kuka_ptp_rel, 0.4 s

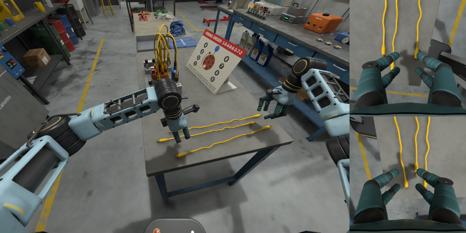R joints 63 46 -41 53 67 -103 -13, 556 -428 131, -4 17 -98, 98 19 0, 34, tips 19 -25 131, 19 25 131, -19 25 131, -19 -25 131. L joints 68 19 -72 100 69 -92 95, 441 -23 132, 7 -18 -98, -94 -34 0, 34, tips 18 25 131, 19 -25 131, -19 -25 131, -19 25 131. Torso joints 753. Base. Head 0 49. Camera 133 -2 590, 66 0 -75, 0 -100 0

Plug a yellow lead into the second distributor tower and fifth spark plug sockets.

R: PTP_REL {A1 -0.77, A2 1.57, A3 -0.79, A4 1.12, A5 -1.51, A6 1.22, A7 -2.43}
L: PTP_REL {A1 0.95, A2 -3.89, A3 -1.78, A4 -2.45, A5 -0.03, A6 -2.49, A7 1.19}
L: GRIP(33.4)
